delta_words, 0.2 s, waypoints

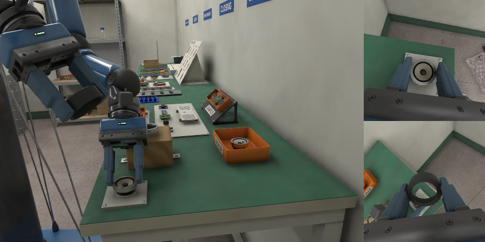R -151 88 380, 60 77 -22, -52 16 -84, 56. L -124 263 460, 7 71 -70, -100 0 -9, 46. Camera 305, -1 31 95, 100 4 0

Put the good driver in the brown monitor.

R up 1 close 14 L up 30 away 20 close 14
